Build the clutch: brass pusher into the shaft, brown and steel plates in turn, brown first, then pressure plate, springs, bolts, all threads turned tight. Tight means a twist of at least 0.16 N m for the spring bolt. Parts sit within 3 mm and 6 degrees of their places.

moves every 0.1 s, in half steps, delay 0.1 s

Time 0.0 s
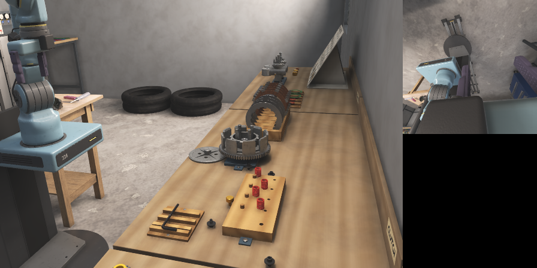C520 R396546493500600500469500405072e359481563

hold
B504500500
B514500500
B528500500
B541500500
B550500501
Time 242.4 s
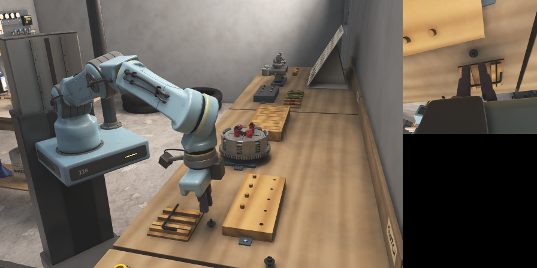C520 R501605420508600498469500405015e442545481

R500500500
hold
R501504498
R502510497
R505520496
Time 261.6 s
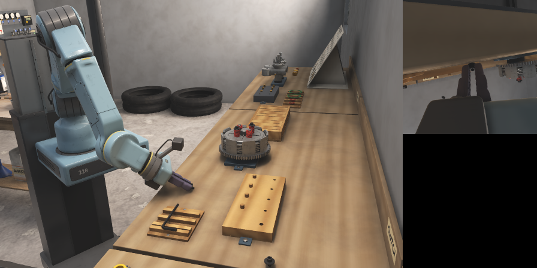C520 R490613457579561512486500599009e415516485

R510460510473468500500
R517458517447440501500
R521462523431424499500
R521464523426418500500
R522468521426416500500
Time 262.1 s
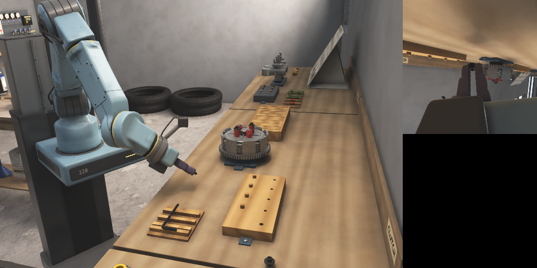C520 R493602461571567520444538573009e417510491

R522466524424414501500
R521468523424416501500
R522468521426416500500
R523470522427412498500
R526472522431412499500
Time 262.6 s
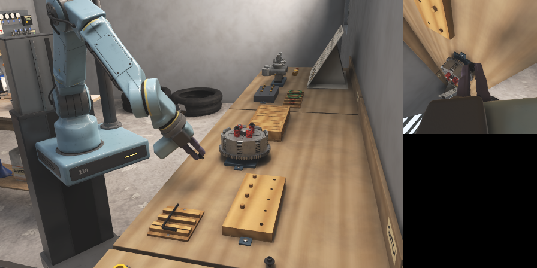C520 R499593467554582517422557473009e420504500

R527474525434408501500
R527478527439404502500
R529484529446402505500
R530488530450398508500
R532490531454398508500
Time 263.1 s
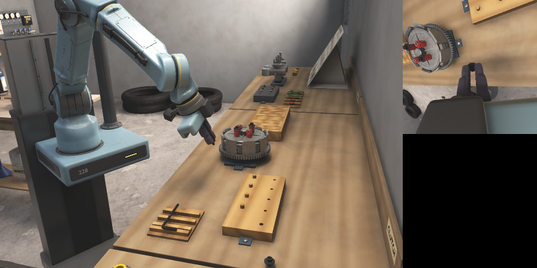C520 R507587474540591510486517403009e425503504

R530488530458396509500
R532488531461392509500
R531490533466392509500
R531490533470392510500
R532494531474392511500
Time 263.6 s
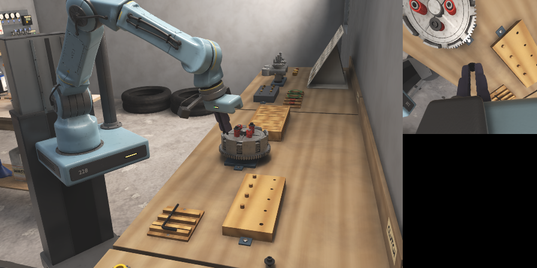C520 R515584483522597507577487437009e433508504

R535498533479392512500
R539502539480394513500
R542510544484396511500
R542516544489400512500
R535514533492422511500
